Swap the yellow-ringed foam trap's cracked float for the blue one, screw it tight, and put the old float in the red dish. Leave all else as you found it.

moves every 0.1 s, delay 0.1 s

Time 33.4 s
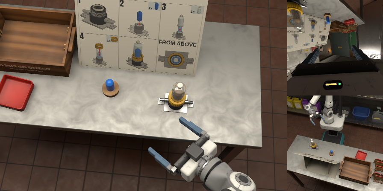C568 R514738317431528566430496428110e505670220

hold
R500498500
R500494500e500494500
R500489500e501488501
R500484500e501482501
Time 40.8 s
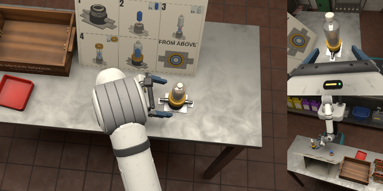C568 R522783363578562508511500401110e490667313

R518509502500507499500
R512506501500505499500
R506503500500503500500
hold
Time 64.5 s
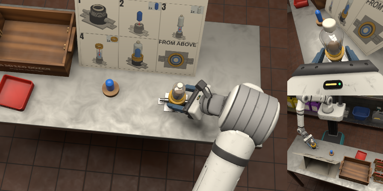C568 R526786365435561546558499582067e549665307

R503500502499538499500
R503501502500538499500
R504500502500538499500
R504500501500538499500
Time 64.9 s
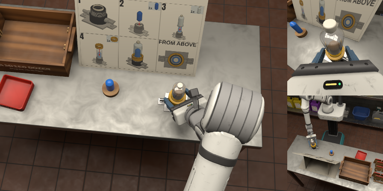C568 R527786366470561573592500538067e539659307

R504500501500538499500
R504499501500539499500
R504499501501539499500
R503499500501539499500
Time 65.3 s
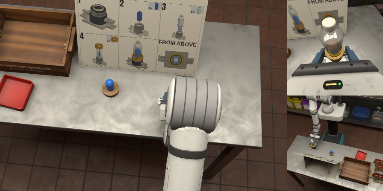C568 R529786366514562577598500482067e520658310

R502499500500538499500
R502499500500538499500
R502499499501538499500
R501500499501539500500
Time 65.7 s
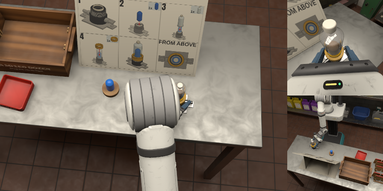C568 R531786366554562557573499432067e502660311

R500500499501539500500
R500500498500539500500
R499500497500534500495
R499500497500525500500
